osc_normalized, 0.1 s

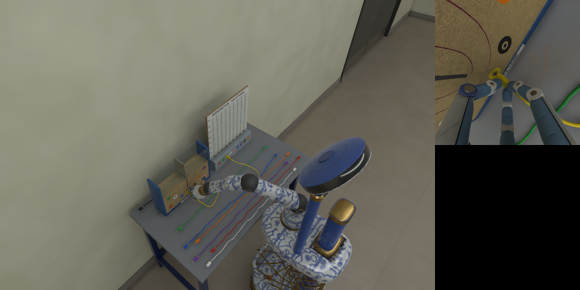R 665 242 62, 60 1 -80, -80 0 -60, 8, tips 0 -20 147, 6 4 148, -8 4 148. Base. Camera -269 986 1768, 47 -50 -72, -75 -66 -3

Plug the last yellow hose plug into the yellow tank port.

[0.003, -0.003, -0.001, 0.000, 0.000, 0.000, 1.00, 0.000, 0.000, 0.000, 0.000, 0.000, 0.000, 0.000, 0.000, 0.000, 0.000, 0.000, 0.000]
